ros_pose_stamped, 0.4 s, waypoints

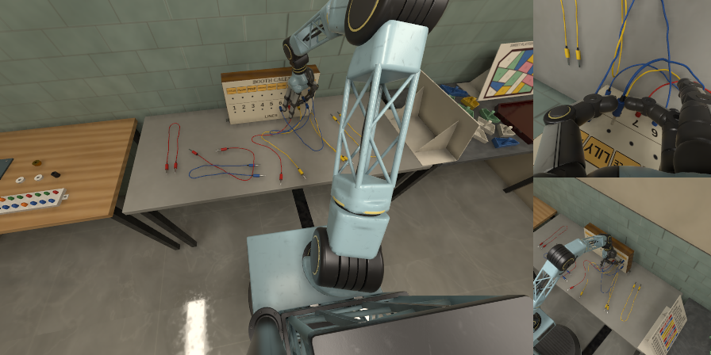R 806 -113 165, 7 -28 -96, -32 90 -29, 8, tips 0 -18 157, 30 99 175, 0 13 159, -30 98 175. Base. Camera 8 193 781, 52 -8 -85, -14 -99 0
pose: {position: {x: 0.8062, y: -0.1133, z: 0.1651}, orientation: {x: -0.166, y: 0.975, z: -0.148, w: 0.013}}
gripper: {position: 0.0083}
thumb: {thumb_x: 0.0000, thumb_y: -0.0185, thumb_z: 0.1565}
index: {index_x: 0.0303, index_y: 0.0989, index_z: 0.1751}
middle: {middle_x: 0.0000, middle_y: 0.0132, middle_z: 0.1592}
ring: {ring_x: -0.0303, ring_y: 0.0982, ring_z: 0.1754}
base: {forward: 0.0000, left: 0.0000, turn_left: 0.000}

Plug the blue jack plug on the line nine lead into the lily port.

pose: {position: {x: 0.8093, y: -0.1116, z: 0.1660}, orientation: {x: -0.145, y: 0.978, z: -0.150, w: 0.015}}
gripper: {position: 0.0000}
thumb: {thumb_x: 0.0000, thumb_y: -0.0077, thumb_z: 0.1508}
index: {index_x: 0.0303, index_y: 0.0997, index_z: 0.1746}
middle: {middle_x: 0.0000, middle_y: -0.0049, middle_z: 0.1489}
ring: {ring_x: -0.0303, ring_y: 0.0981, ring_z: 0.1755}
